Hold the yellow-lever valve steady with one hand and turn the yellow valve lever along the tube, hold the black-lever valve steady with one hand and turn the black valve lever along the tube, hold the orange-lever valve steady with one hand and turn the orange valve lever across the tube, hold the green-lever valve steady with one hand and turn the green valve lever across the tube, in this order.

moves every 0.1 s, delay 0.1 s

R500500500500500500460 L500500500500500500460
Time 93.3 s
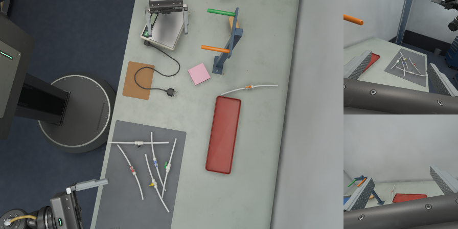C584 R468665214597507522521512403110e383691148 L500717340508507401400498492110e431717429

R500501500501500500460 L499501498500500500460
R500503500503500501460 L498504494501499501460
R500507501507500503460 L497509487503499502460
R500512502511500505460 L495514479504498502460
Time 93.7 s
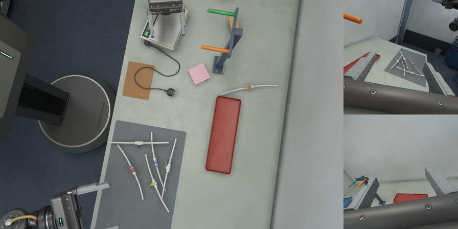C584 R469666214597507522521515403084e383692148 L499718339509508401400497491086e431718429

R500519503514500507468 L493518471504498502460
R501525503517501509500 L492522465505498503460
R501530504519501510500 L492523462505498503472
R501531505519501509500 L491524461505497503500
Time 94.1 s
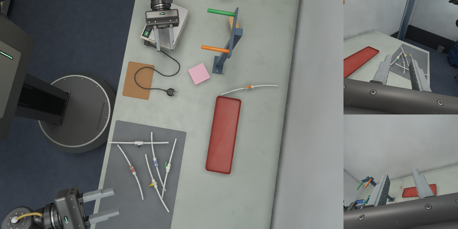C584 R469674215596513524518536409045e382694148 L497725327511514402401495489028e432722426

R501533505519501509500 L491523461504497502500
R501534505519502509500 L490524461504497502500
R501536505518502510500 L491523462504498502500
R502536505518502510500 L491524462504498503500
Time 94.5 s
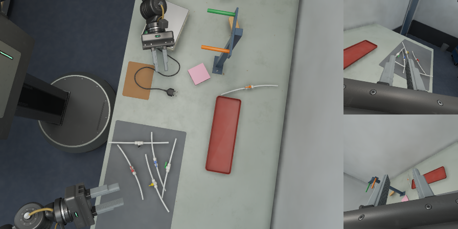C584 R469687217595519526510561421045e380701149 L493735312514520403402492484022e434729418

R502536505518503510500 L491524462504497502500
R501535505518503510500 L491525462504497502500
R500534506518503510500 L491525463504497502500
R500532505518503510500 L491525464504497502500
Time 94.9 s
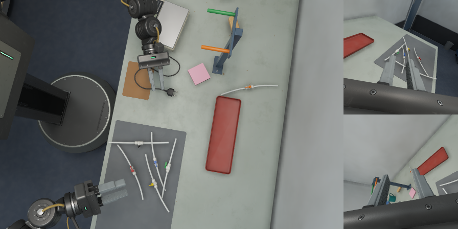C584 R470701219593525528497578438045e377710150 L490744297516526405402490481022e436736409

R501531505518504510500 L491527464505497503500
R501528504518504510500 L491528464505497503500
R501524504517504510500 L493527468505496502500
R500519503516504509500 L493526472504496502500
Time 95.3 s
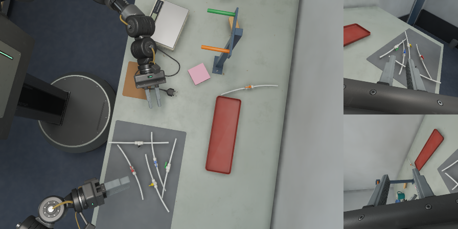C584 R470712221590531530483590460045e374717152 L487755282519532407404488476022e437742398

R500513503512503507500 L495521480504497502500
R499508502508502505500 L497515487503498502500e497509485
L498508493
R500501500501501501500
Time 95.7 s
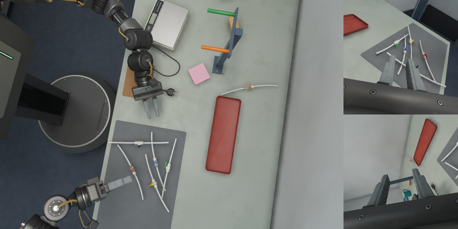C584 R470717222589534531473593474045e374719153 L485763275521537409405486472022e437746390

hold
R500500500500500500500
hold
hold
B501500498
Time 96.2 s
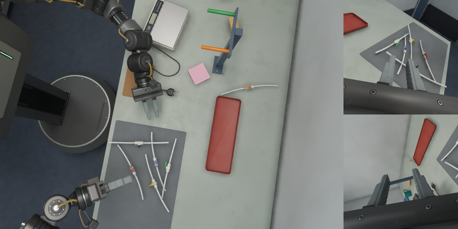C584 R470718222589534531473593475045e374719153 L485763274521537410405486472022e436747389

B506500488
B516500471
R501501498 L501501498 B525499454
B531498442
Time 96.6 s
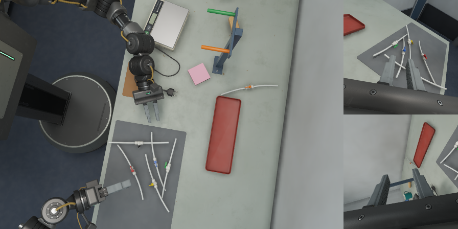C584 R469717217590534528472593476045e371719151 L486763269518537409404487476022e442747384

R502502496 L502502496 B532498440
B530498445
B524499457
B515500473
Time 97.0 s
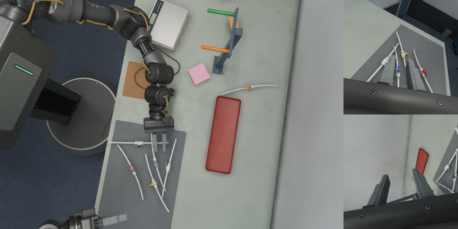C584 R466718191593534512468593481045e357719145 L492764240502537407401486493022e468747362

L499499503
R500499503 L500499504
hold
hold
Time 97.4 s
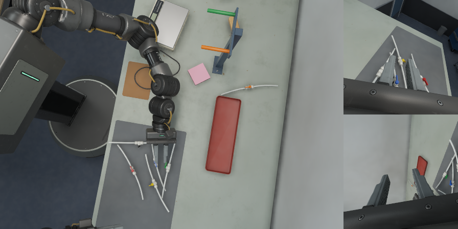C584 R464718185594534508467593483045e353719144 L492763232497537407401486497022e474747355

hold
R501502499502500501500
R500504501504501501500 L499501499501499500500
R500508502508503502500 L498502498502498500500
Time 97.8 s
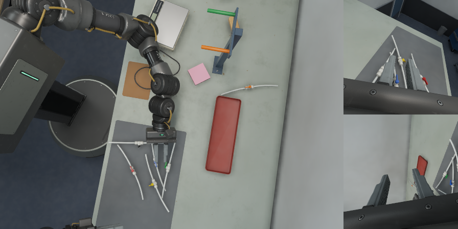C584 R464718185594535508467593483045e353719144 L492763233497537407401486497022e474747356

R500514503513504504500 L497504496503497501500
R501519502517504505500 L497506493504497501500
R502524503519505506500 L496508491505496501500
R502527504519506506500 L496508491505496501500
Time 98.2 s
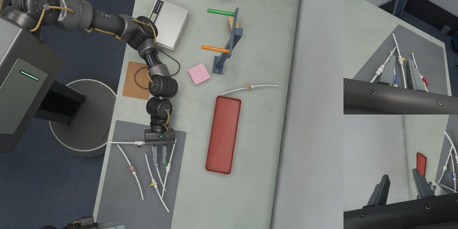C584 R464721186593537509463593496045e353721145 L491764232500540408401486494022e474748354

R502529505519507507500 L495508491505496501500
R501531504519507507500 L496508491505496501500
R502532504519507507500 L496509491505496501500
R502533504519507507500 L495509490504496501500
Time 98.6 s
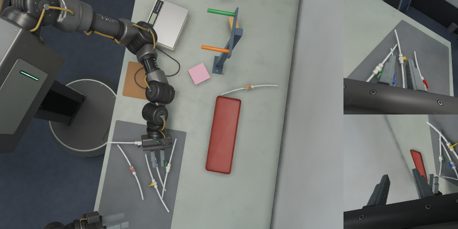C584 R465734187589543512455585527045e353726147 L490768228504547412402485487022e473749349

R502534505519507507500 L495509490504496500500
R502534505518507507500 L495508490504496500500
R502534505518507507500 L495508490504496500500
R502533504518508507500 L495509490504496501500
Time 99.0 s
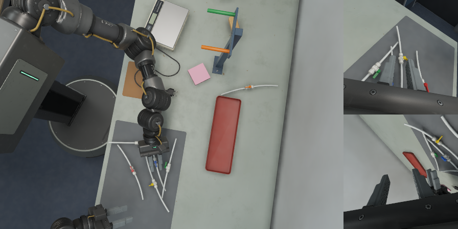C584 R466747189586548515451571552045e352732151 L488771223509552415403485481022e472750344

R502533505518508507500 L494509490504495501500
R501532504518509508500 L495509491504495501500
R501531505518509508500 L495509491504495500500
R501530504517509508500 L496509491504496500500
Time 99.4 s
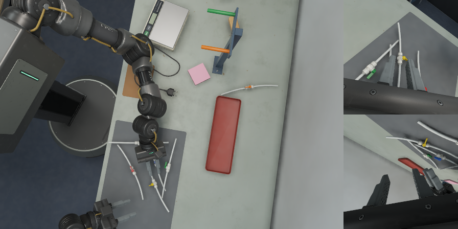C584 R467760191583553518452550572045e352738156 L486775219513556418405485474022e470751339

R502528504517509508500 L495509491504496500500
R501526503517509508500 L496509492504495500500
R501523504517509508500 L496508493503495500500
R501519503515509508500 L497507494503495500500
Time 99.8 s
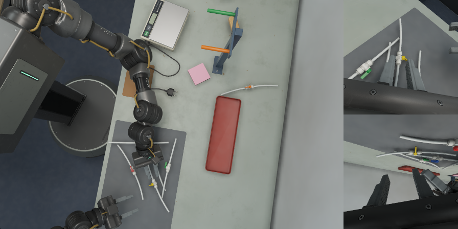C584 R467771192579557521458526587045e353743160 L484779216518560422406486468022e468752333

R501514502513508507500 L498506495503495500500
R500509502510506505500 L499505497
R500506501506503504500 L500503499502498500500
R500502500503501502500
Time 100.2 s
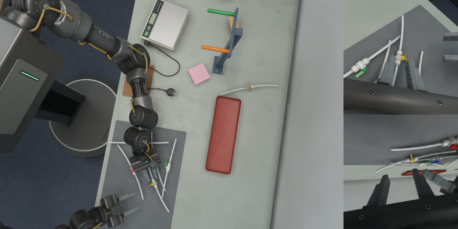C584 R468778193576560524466506594045e354745162 L483781214522563426408488462022e466753330

R500500500
L500500500
hold
hold
L500504499
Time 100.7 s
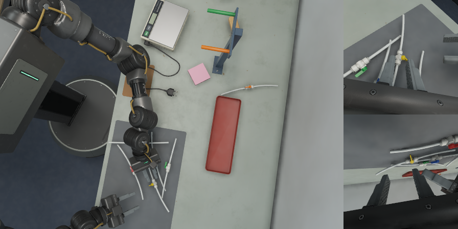C584 R468778193575561525467503594045e355745162 L483782214523564427409488461022e466753329

L500508497
L500514495500501500500
L501517493
L502519493
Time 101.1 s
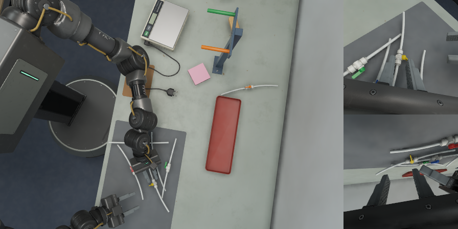C584 R468778193575561525467503594045e355745162 L483785212522564427408488462022e465753329

L502517493
L501512496e494503496
L500507497
hold
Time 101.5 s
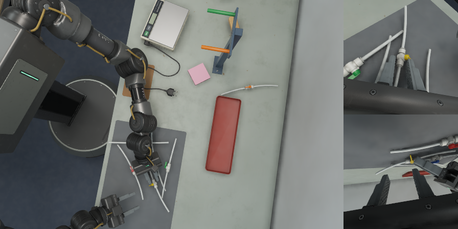C584 R468778193575561525467503594045e355745162 L484791210522564427408488462022e464754327

hold
hold
L500500501500500500478
hold
hold
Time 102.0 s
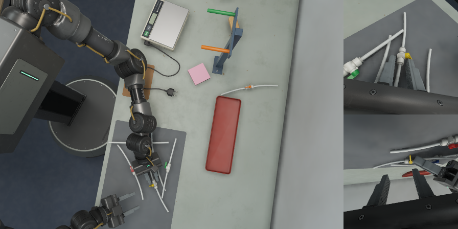C584 R468778193575561525467503594045e355745162 L484792210522564427408488462022e463754326

L500499500
hold
hold
hold
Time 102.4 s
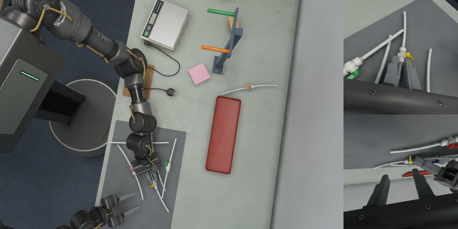C584 R468778193575561525467503594045e355745162 L484792210522564427408488462012e463754326

L500500500
hold
hold
hold
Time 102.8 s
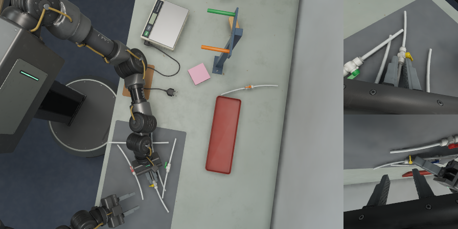C584 R468778193575561525467503594045e355745162 L484792210522564427408488462012e463754326

hold
hold
hold
hold
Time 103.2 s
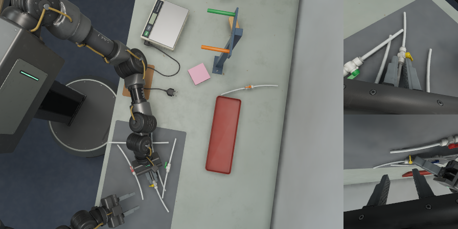C584 R468778193575561525467503594045e355745162 L484792210522564427408488462012e463754326

hold
hold
R499500502 L500498500500500501500
R498501505500501500500 L500494500500501502500
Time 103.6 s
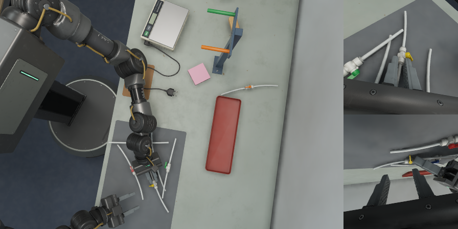C584 R468778193575561525467503594045e355745162 L484792210522564427408488462012e463754326

R497502509500501501500 L499488500500501504500
R496502511 L497483499501502507500
R495502512 L492483498500504510500
R495502512501501501500 L489486496499505511500
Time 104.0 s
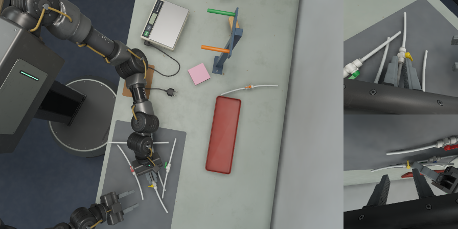C584 R467779196575561524468503595045e355746163 L484788210518565426409483463012e465753325

R496502510 L488493496499504509500
R498501507500500501500 L490496496499503506500
L494499498499502503500
hold
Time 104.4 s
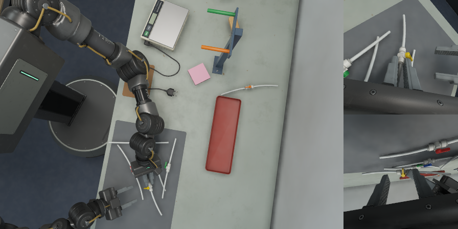C584 R465780200575562524468502595045e354747164 L479784208506566425409472468012e466751323

hold
hold
hold
hold
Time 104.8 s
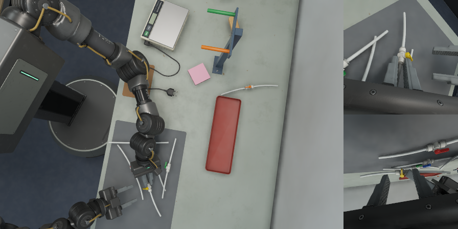C584 R465780200574562524468502595045e354747164 L479784208505565424409471469012e466751322

hold
hold
hold
hold
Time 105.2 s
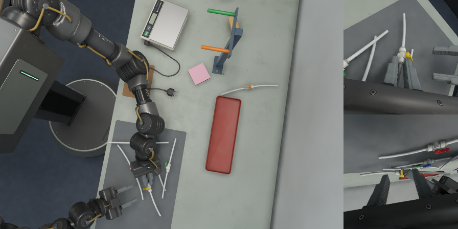C584 R465780200574562524468502595045e354747164 L479784208505565424409471469012e466751323

hold
hold
hold
hold
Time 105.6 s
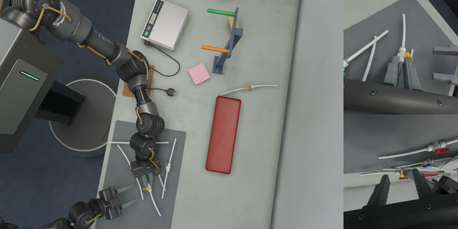C584 R465780200574562524468502595045e354747164 L479784208505565424409471469012e466751323

hold
hold
hold
hold
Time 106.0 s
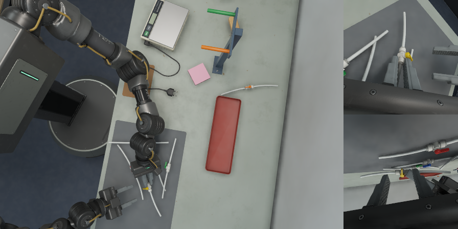C584 R465780200574562524468502595045e354747164 L479784208505565424409471469012e466751323

hold
hold
hold
hold
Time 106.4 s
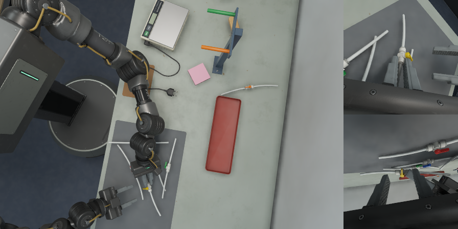C584 R465780200574562524468502595045e354747164 L479784208505565424409471469012e466751323

hold
hold
hold
hold
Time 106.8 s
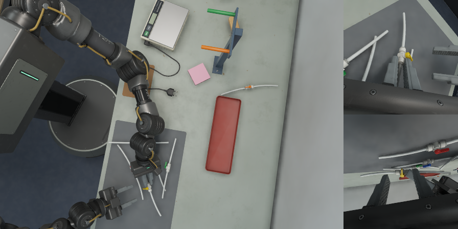C584 R465780200574562524468502595045e354747164 L479784208505565424409471469012e466751323

hold
hold
hold
hold
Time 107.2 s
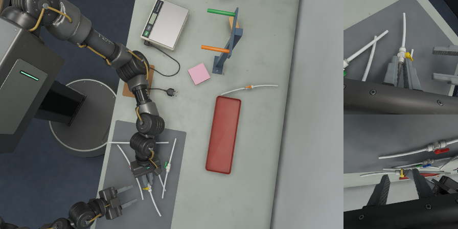C584 R465780200574562524468502595045e354747164 L479784208505565424409471469012e466751323

hold
hold
hold
hold
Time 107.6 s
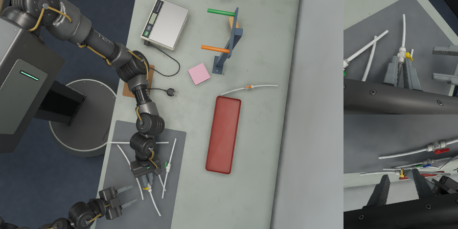C584 R465780200574562524468502595045e354747164 L479784208505565424409471469012e466751323

hold
hold
hold
hold
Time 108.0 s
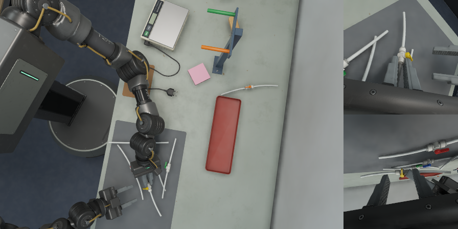C584 R465780200574562524468502595045e354747164 L479784208505565424409471469012e466751323

hold
hold
hold
hold
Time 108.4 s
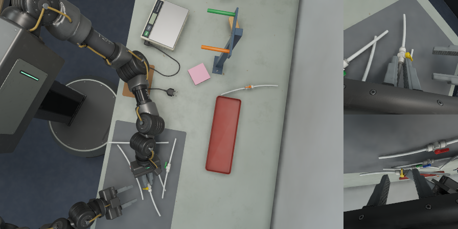C584 R465780200574562524468502595045e354747164 L479784208505565424409471469012e466751323

hold
hold
hold
hold
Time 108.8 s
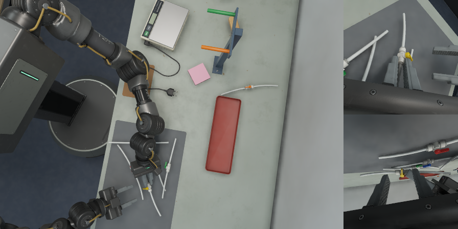C584 R465780200574562524468502595045e354747164 L479784208505565424409471469012e466751323

hold
hold
hold
hold
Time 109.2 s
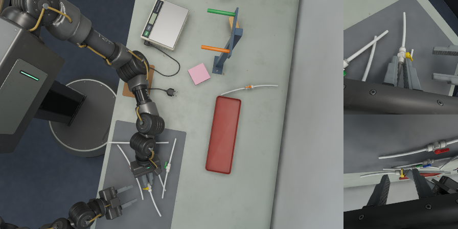C584 R465780200574562524468502595045e354747164 L479784208505565424409471469012e466751323

hold
hold
hold
hold
